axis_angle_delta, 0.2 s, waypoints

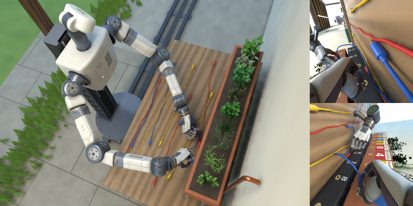R 748 -288 132, 71 2 -70, -3 100 0, 3, tips 18 34 107, 18 58 108, 6 45 62, -10 43 56, -22 42 50. L 723 -112 39, 88 -9 -47, 11 99 0, 0, tips 17 -40 106, 19 -51 107, 7 -44 70, -10 -41 62, -21 -39 56. Base. Camera 799 -553 1422, -26 35 -90, 91 40 -10

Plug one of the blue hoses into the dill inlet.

right position: 0.0 0.0 0.0; gripper: 0.4; thumb: 0.0 -0.2 0.0; index: 0.0 0.2 0.0; middle: 0.0 0.0 0.0; ring: 0.0 0.0 0.0; little: 0.0 0.0 0.0
left position: 0.0 0.0 0.0; thumb: 0.0 -0.2 -0.1; index: 0.0 0.2 -0.1; middle: 0.0 0.0 -0.1; ring: 0.0 0.0 -0.1; little: 0.0 -0.1 -0.1
base: 0.0 0.0 0.0
